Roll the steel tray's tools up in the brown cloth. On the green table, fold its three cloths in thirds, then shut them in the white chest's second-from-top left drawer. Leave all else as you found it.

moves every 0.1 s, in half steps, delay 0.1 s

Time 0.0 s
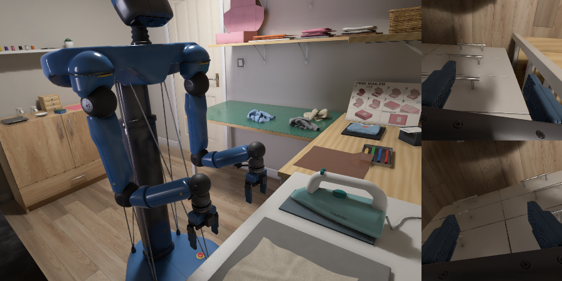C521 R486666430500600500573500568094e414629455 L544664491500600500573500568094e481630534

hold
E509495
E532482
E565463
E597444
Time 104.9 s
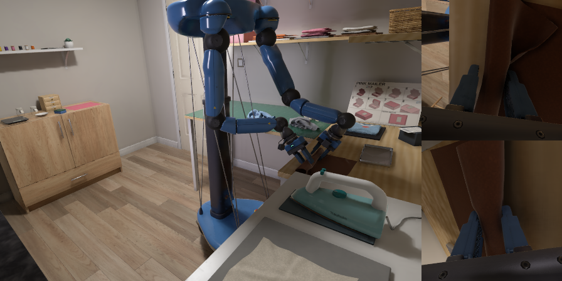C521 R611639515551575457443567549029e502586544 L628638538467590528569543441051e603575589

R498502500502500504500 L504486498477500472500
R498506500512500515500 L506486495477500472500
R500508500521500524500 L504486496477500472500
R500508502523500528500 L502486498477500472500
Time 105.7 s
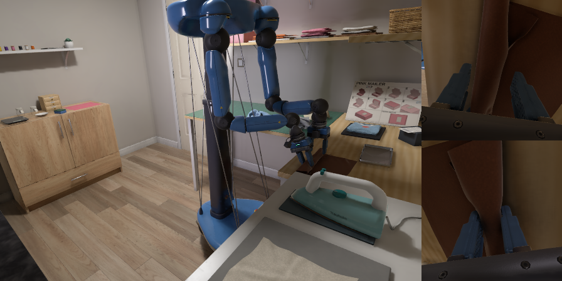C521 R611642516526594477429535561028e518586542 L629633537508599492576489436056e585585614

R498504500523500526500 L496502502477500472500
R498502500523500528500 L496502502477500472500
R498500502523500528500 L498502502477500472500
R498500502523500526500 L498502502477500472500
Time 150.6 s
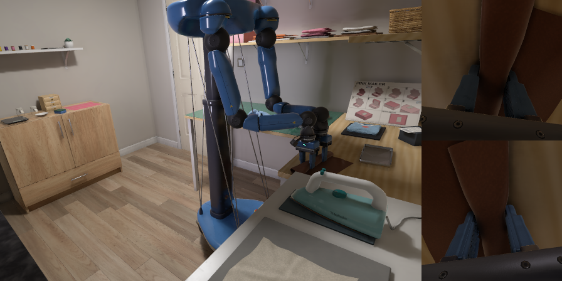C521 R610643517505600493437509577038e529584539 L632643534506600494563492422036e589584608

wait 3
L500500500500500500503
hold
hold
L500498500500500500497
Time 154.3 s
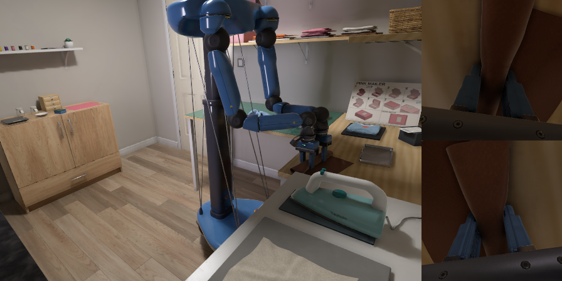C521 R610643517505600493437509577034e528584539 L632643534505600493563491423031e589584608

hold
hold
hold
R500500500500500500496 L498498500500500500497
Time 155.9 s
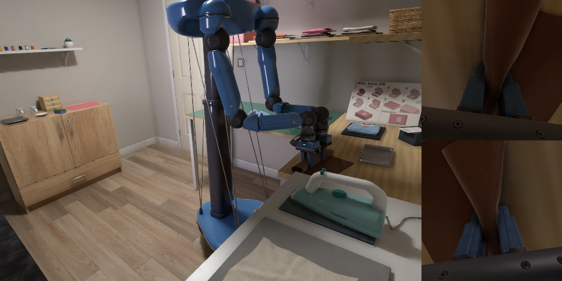C521 R610642517506600493437509577022e529584539 L632643534505600493562491422023e589584608

hold
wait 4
R496502502507500507497 L496502502509500507497
R494502505516500514500 L494502505517498512500
R494502505522498520500 L493502507522496518500
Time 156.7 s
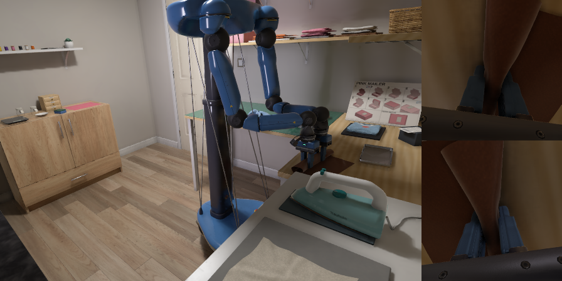C521 R609642517503600497437504578022e531583538 L631643535502600497563496422022e591583605

R493500507526494521497 L491500509524494522497
R495500507524494520500 L491500509522494520500
R494500505518494514497 L493500509518496514497
R496500502509496507500 L495500507509498507500
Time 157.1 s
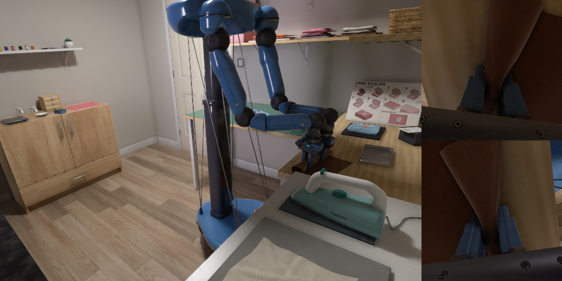C521 R609642518489598513435483574022e539580534 L630642536489598513565517426022e596580597

L496502504502498504497
R496502502500500502497 L498502502500500502497
R498502502
R500502500500500502497
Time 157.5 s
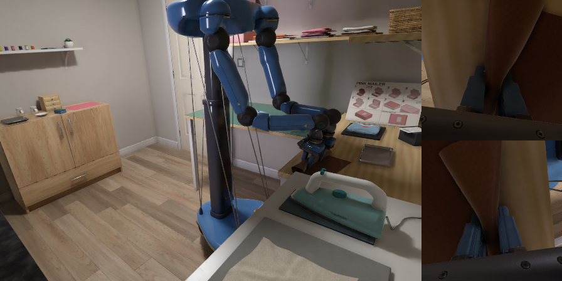C521 R608642518487598515435480573022e540580534 L629642537486598515564521426022e597579596

R500498500 L500498500500498500497
R498486500500500500497e498484500 L500486500e500484500
R498468502500500500497e498466500 L500470502500500500497e500466500
R500454502500500500497e500456500 L500456500500500498497e500456500
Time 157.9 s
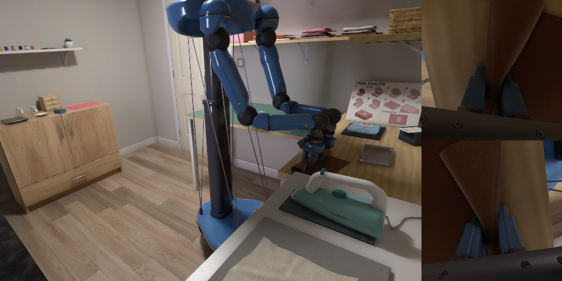C521 R608641518486598516435479573021e540579534 L629641537486598515565521427021e597578596

R500452502e500458500 L500452500e500458500
R500454500500500500497e500460500 L500454500500500500497e500460500
R500466500e500460500 L500466500e500460498
R500484500e500474500 L500484500500500500497e500474498
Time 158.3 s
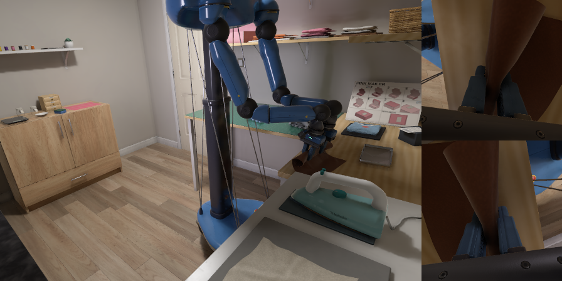C521 R608630519486598516436479574021e540569534 L629631537486598516565521427020e596569596

L500496500
hold
hold
hold
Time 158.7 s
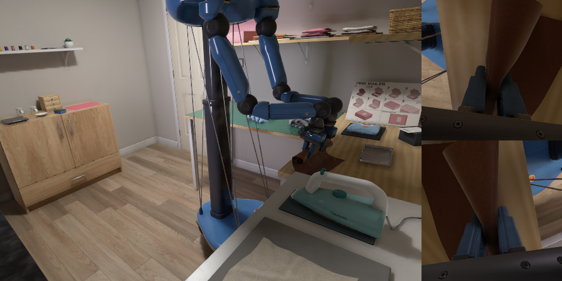C521 R608629518486598516436479574021e540566534 L629629537486598516565521427020e596566596

hold
hold
R496500502507496507500 L496502504507496507500
R494504505513492513500 L491504507513494513500
R494506505518492514500 L491504509518494514500
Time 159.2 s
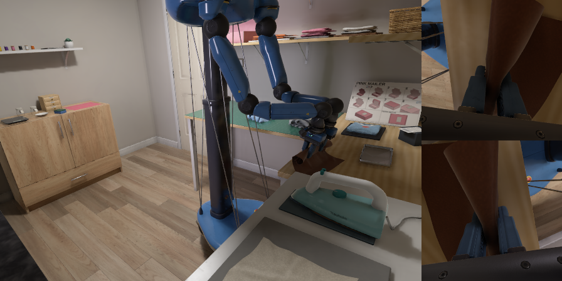C521 R607629519483597519435475572021e541566533 L628629538482597519565526429020e597565595

R494504505518494516500 L491504509518494516500
R494502505518494518500 L491502507518492518500
R494500505518494520500 L491500507518492518500
R494500505518494520500 L491498507518494518500
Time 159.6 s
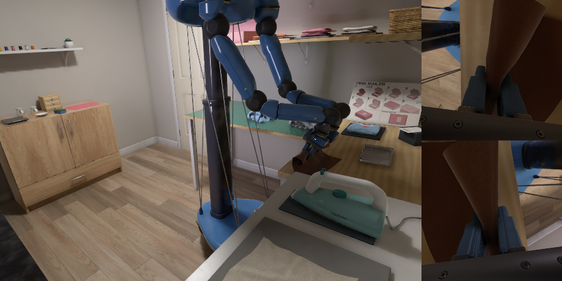C521 R606630520469590530436457564021e549561529 L626630540469590530564544437020e602561589

R494498505518494518497 L491500507518494518500
R494498503518494518500 L491498507518494520500
R496498502518494518500 L491498507518494518500
R496498502511496511500 L494498505511496511497
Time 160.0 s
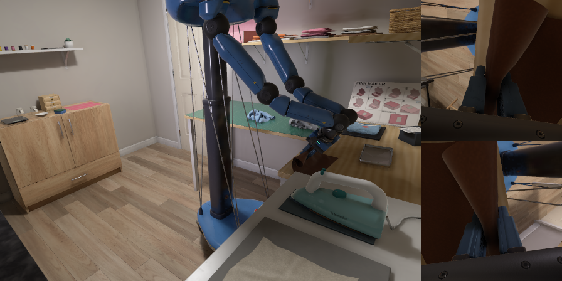C521 R605630520455580541441439554020e561553524 L624630541455579541558561446020e609554580

R498498502504498504497
hold
hold
hold
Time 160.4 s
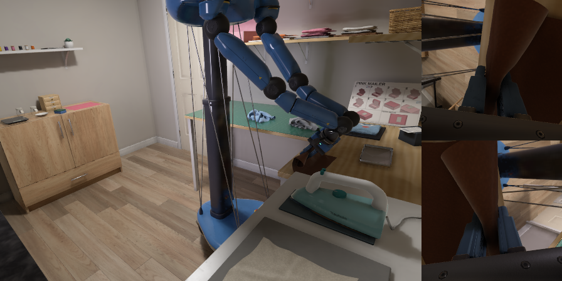C521 R605630521452577543443436551020e568547521 L624630542452576543557565449020e612551577

hold
hold
hold
hold
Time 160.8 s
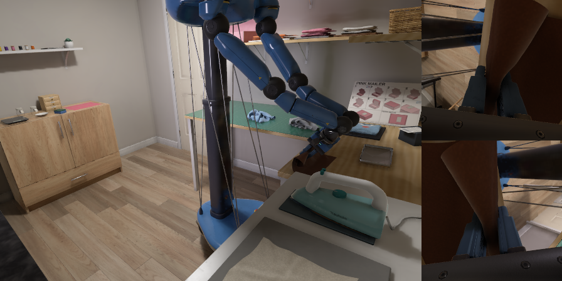C521 R605630521452577543443436551020e568547521 L624630542452576543557564449020e612551577

hold
R498498502500500500516
hold
hold
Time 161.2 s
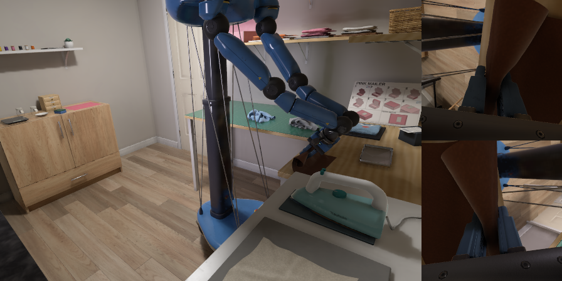C521 R605630521452577543443436551020e567547521 L624630542452576543557564449020e612551577

hold
L500500500500500500497
hold
R500500500500500500516 L500498500
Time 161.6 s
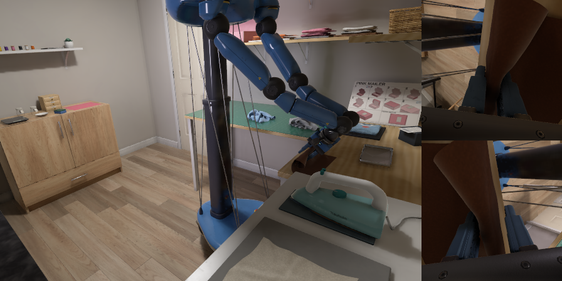C521 R605630521452577543443436551036e567547521 L624630542452577543557564449020e612551577

hold
hold
hold
R500498500498500500514
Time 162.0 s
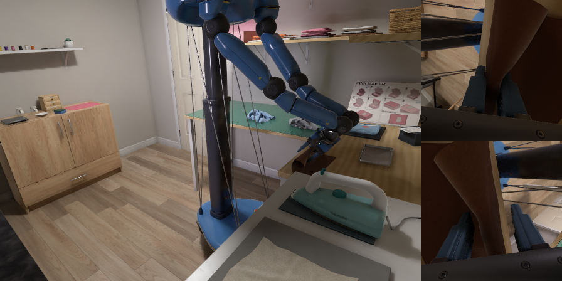C521 R605630521452577543443436551052e568547521 L624630542452577543557564449020e612551576

R500498498498500498500
R502498498495500492506
R504498498486500485500
R504496496480500478500
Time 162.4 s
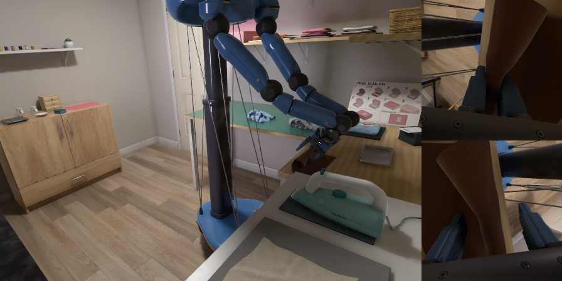C521 R606629520457582538439442554072e561553524 L624630542452577543557564449020e612551577

R504494496477500474500
R504492496477500474500
R506490495477500474500
R506488495477500472500
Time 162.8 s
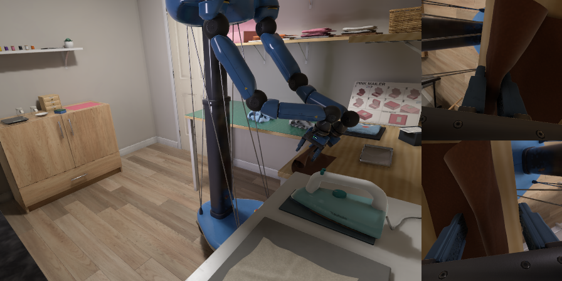C521 R607628519474594523430466562072e547563531 L624630542452577543557564449020e612551577

R504488498477500472500
R502488500477500474500
R502486500475500474500
R500486500475500472500
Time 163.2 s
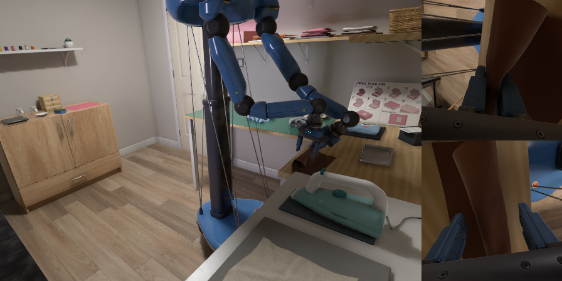C521 R607625519494600505426493566072e534569537 L624630542452577543557564449020e612551576

R498492502477500472500
R498498502477500474500
R498500500477500474500
R498502502477500474500
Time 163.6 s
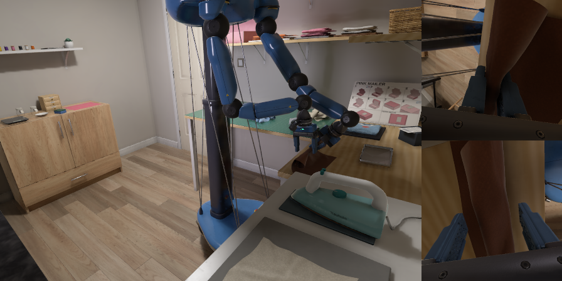C521 R607624519515598487427520565072e520572542 L624630542452577543557564449020e612551576

R498502502475500472500
R498500502475500472500
R496500502477500474500
R498502500477500474500
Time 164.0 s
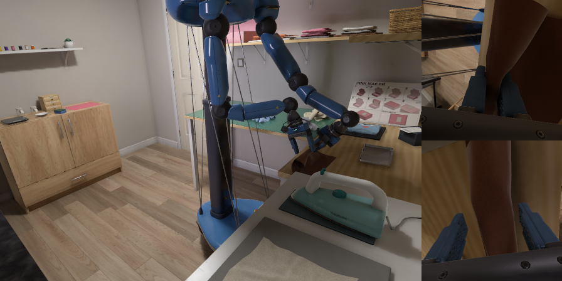C521 R607624519532590471433543560072e510572544 L624630542452577543557564449020e612551576

R498502500477500472500
R498500502477498472500
R498502502475500472500
R498502500475500474500
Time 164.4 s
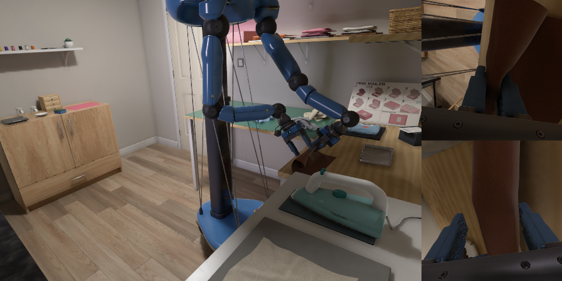C521 R606624519549576457444566550072e499572544 L624630542452577543557564449020e612551577

R500502500477500474500
R502504498477500472500
R502506496475500472500
R504504496475500472500
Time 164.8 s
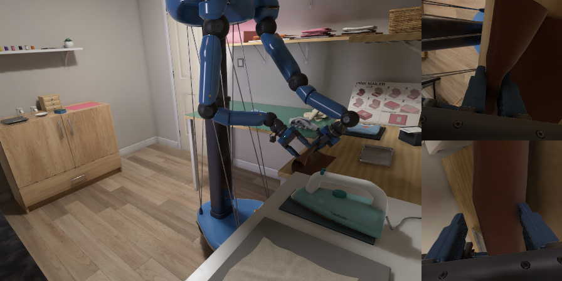C521 R607625519564552443461585534072e494571542 L624630542452577543557564449020e612551577

R506502497477500472500
R506500497477500474500
R506500495477500474500
R506500495477500474500
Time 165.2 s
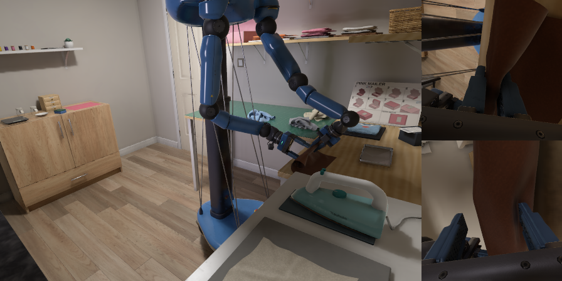C521 R608626518571531437477595520072e495571542 L624630542452577543557564449020e612551577

R509500493486500481500
R513502489495500492500
R515502486
R513502487
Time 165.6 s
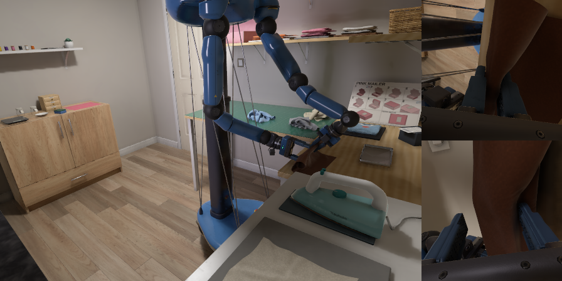C521 R610627516574517435487599512072e501572543 L624630542452577543557564449020e612551577

R507500491
hold
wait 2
R500500500500500500497
R500502500
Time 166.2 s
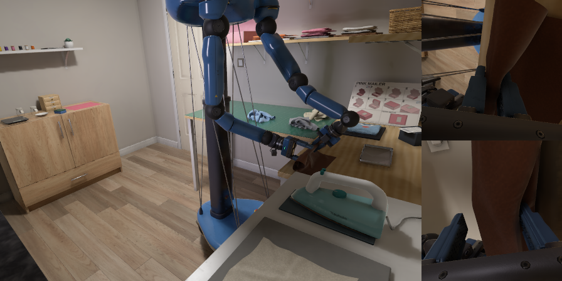C521 R611627515574517435487598512072e502572543 L624630542452577543557564449020e612551577

R500504500
hold
R500502502500500500497
hold
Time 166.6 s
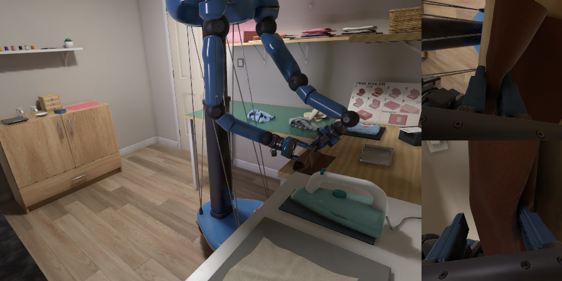C521 R611628515574517435487598512066e503572543 L624630542452577543557564449020e612551577

R500500500500500500497
hold
R500500500500500500497
hold
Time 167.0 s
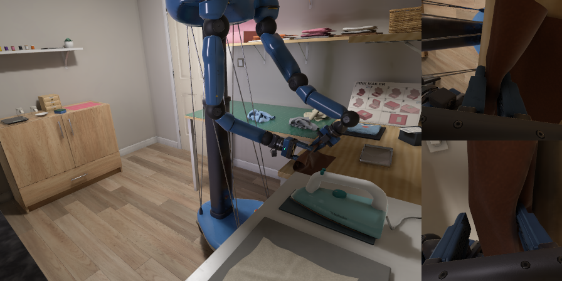C521 R611628515574517435487598512060e503572543 L624630542452577543557564449020e612551577

R500500500500500500497
hold
R500500500500500500497
hold
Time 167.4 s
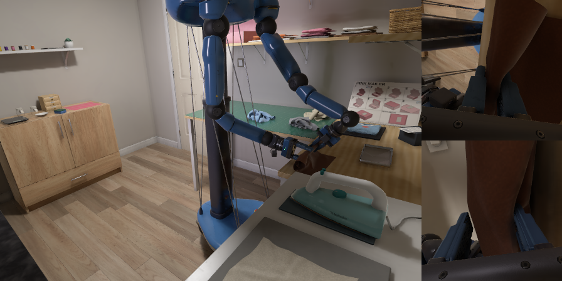C521 R611628515574517435487598512054e503572543 L624630542452577543557564449020e612551577

R500500500500500500497
hold
R498498500500500500497
hold
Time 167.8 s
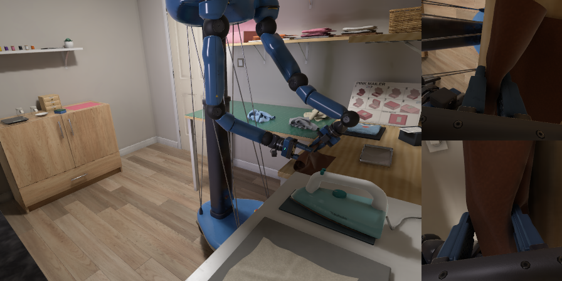C521 R611628515574517435487598512048e503572543 L624630542452577543557564449020e612551577

R500500500500500500497
L500500500500500500497
R500498500500500500497
hold
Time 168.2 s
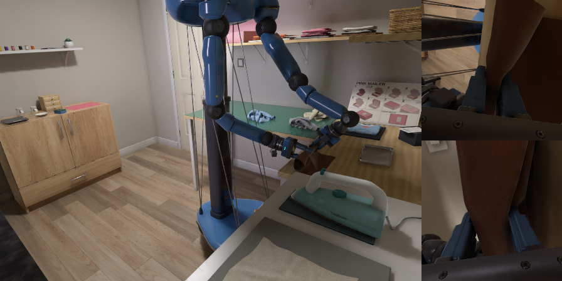C521 R611628515574518435487598512043e503572543 L624630542452577543557564449020e612550576

R500500502500500500497
hold
R500498500500500500497
hold
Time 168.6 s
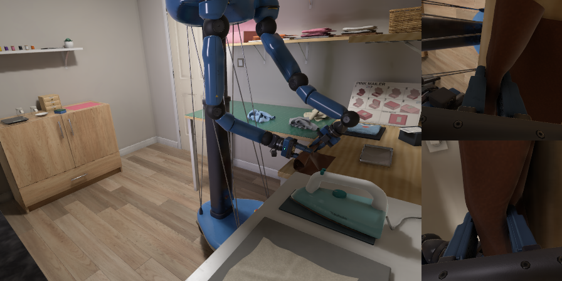C521 R611628515574518435487598512040e503572543 L624630542452577543557564449020e612550576

R500500500500500500497
hold
R500500500500500500497
hold
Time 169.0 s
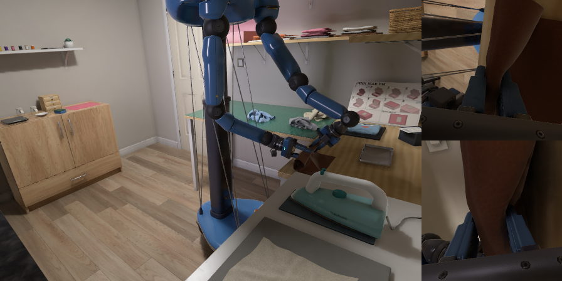C521 R611628515574518435487598511038e503572543 L624630542452577543557564449020e612550576

R500500500500500500497
hold
R502498500500500500497
hold
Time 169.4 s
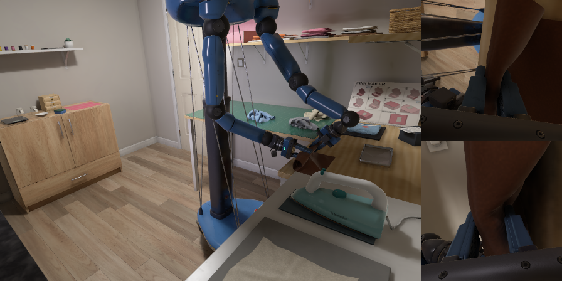C521 R611628515574518435487598511033e503572543 L624630542452577543557564449020e612550576

R500500500500500498497
hold
R500500500500500500497
hold
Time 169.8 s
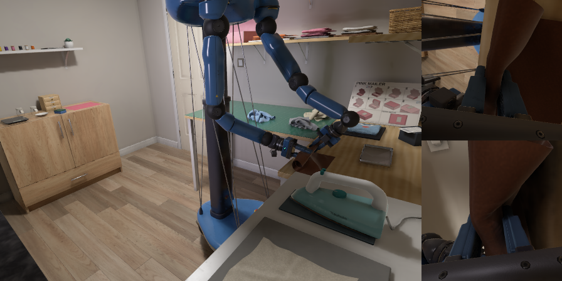C521 R611628515574517435487599511031e503572543 L624630542452577543557564449021e612550576

R500500500502500500497
hold
R500500500500500500497
hold
R500498500500500500497
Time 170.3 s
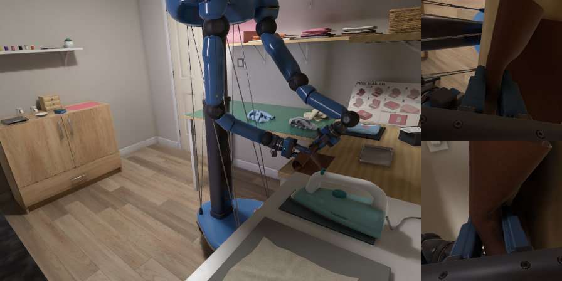C521 R611628515574517435487599511030e503572543 L624630542452576543557564449021e612550576

hold
hold
R500500500
hold
R502500500502500500497
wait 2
R500500500
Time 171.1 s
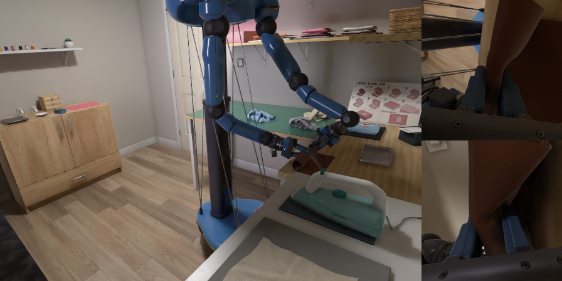C521 R612628515574518435487598512030e503572543 L624630542452576543557564449021e612550576

hold
hold
L498498500500500500515
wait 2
L500500500
hold
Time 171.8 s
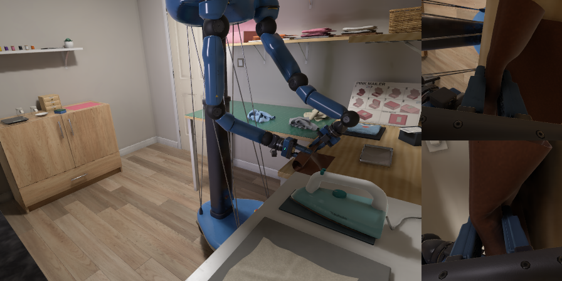C521 R611628515574518435487598512030e503572543 L624630542452576543558564450023e612550576

R500500500500500500497
L500500500498500500516
hold
R500498500
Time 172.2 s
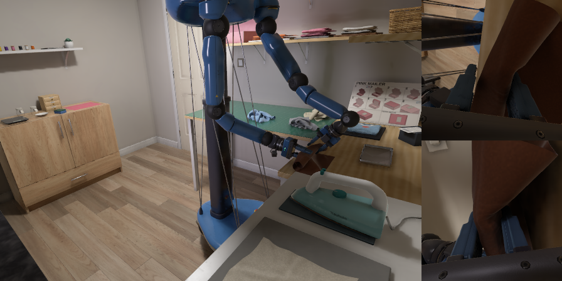C521 R612628515574518435487598512028e503572543 L624630541452577542557564449050e612551577

R500498500500500500497
L500500500500500500514
R500500500500500500497 L500498500500500498500
L502496498495500494507
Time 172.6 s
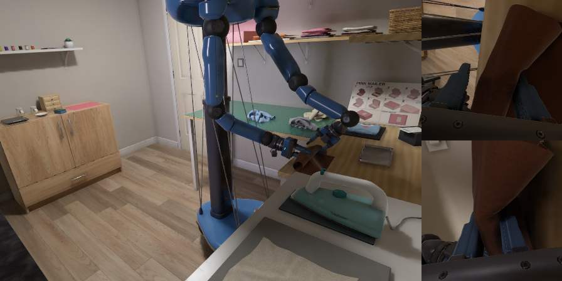C521 R612628515574518435487598512025e503572543 L624630541452577542558564449066e611551577

L504498498486500485500
L506498495480500478500
R498500500509500509500 L504494496477500474500
R496502500518502522500 L506490495477500472500
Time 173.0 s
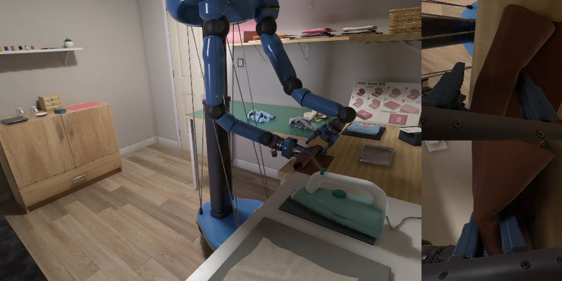C521 R612628515574518435487598512025e503572543 L625630541460585535563553444072e606558585

R498502500523500528500 L506490495477500472500
R498504502525500528500 L504488496477500474500
R498504502525500526500 L504488498477500474500
R498502502525500526500 L502488498475500474500
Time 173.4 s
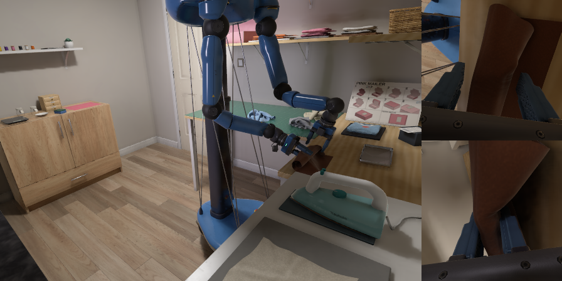C521 R611629515567544440467590529026e498572543 L626627540482597516573525436072e594567600

R496502504523500528500 L500488500475500474500
R496502504523500528500 L500488502477500472500
R496502504525500528500 L498492500477500472500
R496502504525500528500 L498498500477500474500
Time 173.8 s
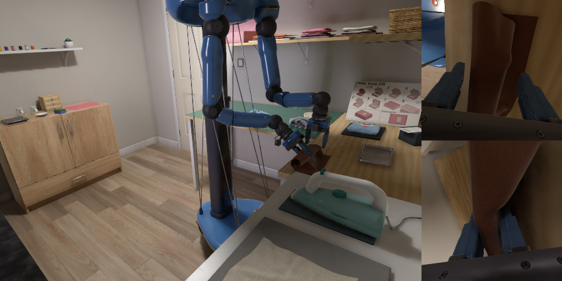C521 R611629515557564449452577542025e500572544 L626625540500600500575501434072e588570609

R496504504525500528500 L498500502477500474500
R496502504525500528500 L498500502477500472500
R494502505525500528500 L498502502475500472500
R496502504523500528500 L498502502475500474500
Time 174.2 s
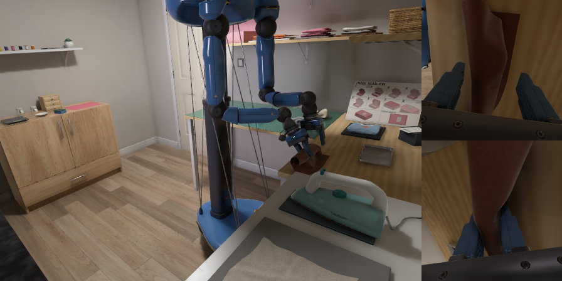C521 R610630516540585465437553557025e508572544 L626624540523595481572470437072e579572626

R496502504523500528500 L498500502477500474500
R494502505525500528500 L498500502477500472500
R494502505525500528500 L500502500475500472500
R494500505525500528500 L500502500475500474500
